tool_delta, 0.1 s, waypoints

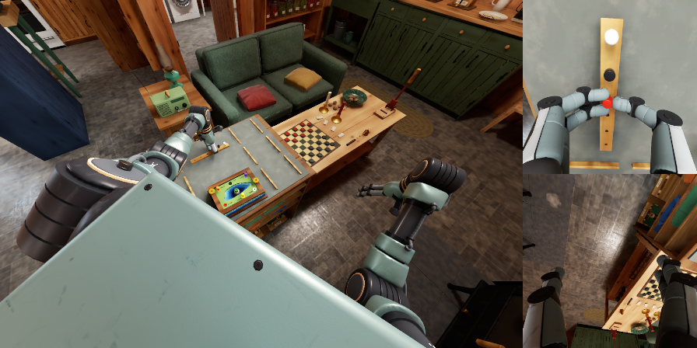R 427 580 242, 8 99 13, -85 0 53, 126, tips 0 -75 146, 12 74 147, -12 74 147. L -260 729 601, 0 100 -1, 56 -1 -83, 2, tips 0 11 129, 12 -9 130, -12 -8 130. Base. Head 32 58. Camera 757, 0 85 53, 100 0 0

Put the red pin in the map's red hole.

R500500500500502500500t500500500i500500500m500500500 L500500467500500500499t500498499i500502499m500501499 B499500500 E499500
